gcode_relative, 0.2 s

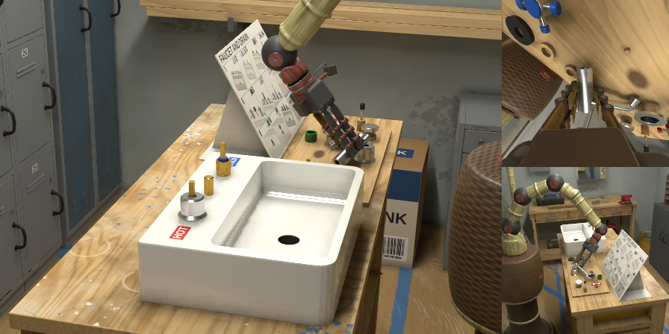R 487 24 920, -50 -35 -79, 85 -37 -37, 31. Base. Camera -469 1630 1606, 57 -73 -37, -79 -62 2

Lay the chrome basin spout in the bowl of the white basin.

G91 G1 X0.4 Y1.0 Z17.1 A-0.1 B0.1 C0.0 S0.1
